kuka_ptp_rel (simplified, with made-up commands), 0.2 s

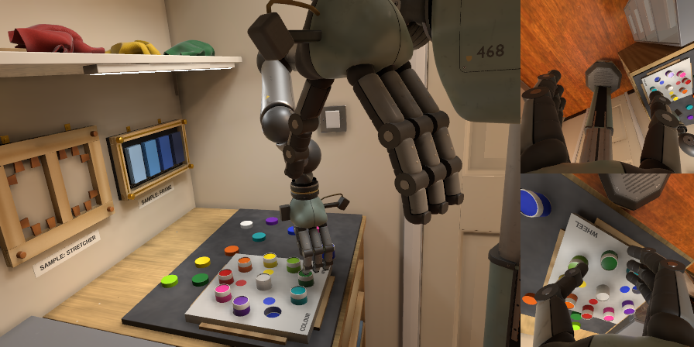R joints 10 86 -52 136 -61 -32 62, 234 -358 955, 0 0 -100, 39 92 0, 58, tips 0 -39 145, 23 37 146, 0 37 146, -23 37 146. L joints 125 6 -110 96 -71 33 -90, 485 -24 1264, 0 0 -100, 0 -100 0, 126, tips 0 76 145, 23 -74 147, 0 -74 147, -23 -74 147. Torso joints 920. Base. Camera 724 175 1357, -56 -79 -27, -80 60 -9

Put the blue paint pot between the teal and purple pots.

R: PTP_REL {A1 -5.89, A2 8.71, A3 -5.42, A4 1.99, A5 15.72, A6 -0.51, A7 -8.62}
R: GRIP(59.2)
L: PTP_REL {A1 -0.04, A2 -0.01, A3 -0.09, A4 -0.15, A5 0.02, A6 0.04, A7 -0.16}
